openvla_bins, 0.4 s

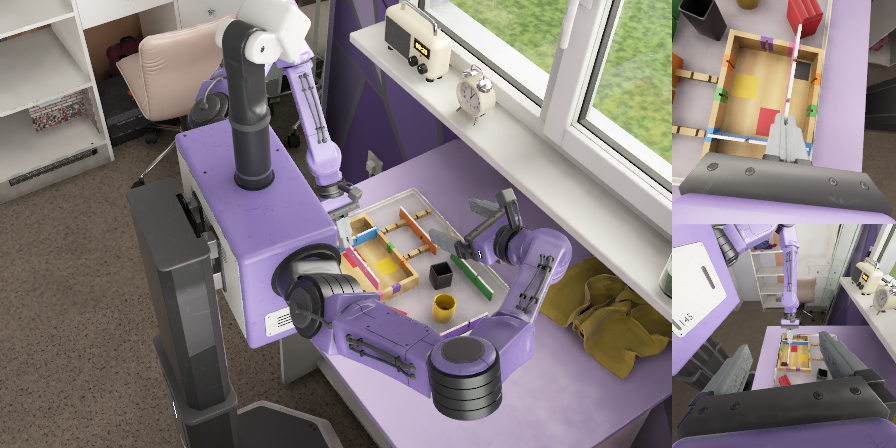R 219 -5 1502, -58 -28 76, 75 -54 37, 94. L 23 41 1950, 25 91 35, -86 37 -36, 3. Base. Camera 2276, 1 -68 -73

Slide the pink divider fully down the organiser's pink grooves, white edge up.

128 128 128 128 128 128 255 128 132 132 131 127 129 1 128 128 128
